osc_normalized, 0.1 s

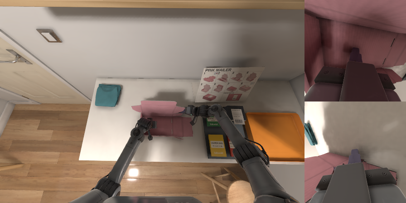R 487 -219 28, 23 62 -75, -2 -76 -64, 0. L 381 -7 17, 15 -26 -95, -6 -96 26, 0. Base. Head 0 69. Camera 217 0 933, 36 0 -93, 0 -100 0

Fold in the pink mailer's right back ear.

[-0.072, -0.010, 0.007, -0.028, -0.014, -0.013, 1.00, 0.006, -0.003, 0.000, 0.000, 0.000, 0.000, 0.99, 0.000, 0.000, 0.000, 0.000, 0.000]
